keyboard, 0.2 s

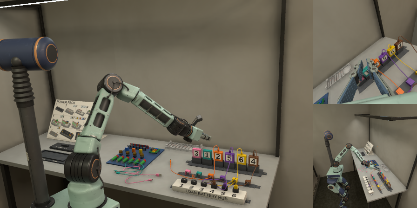R 227 601 1529, 59 48 65, 65 19 -74, 16. Base. Camera 1644, -2 26 97, 100 6 0

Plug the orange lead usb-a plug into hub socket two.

> a16 r2 w10 i8 e12 j1
